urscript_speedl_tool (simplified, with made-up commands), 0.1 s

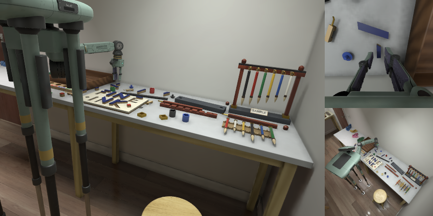R -324 373 1561, 0 100 0, -91 0 41, 30. Base. Camera 1243, 3 36 93, 100 -8 0

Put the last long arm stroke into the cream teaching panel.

speedl(in_tool([0.004, 0.007, 0.017, 0.00, 0.00, 0.00]), a=5)
rq_move(192)
set_base([0.000, 0.000, 0.00])
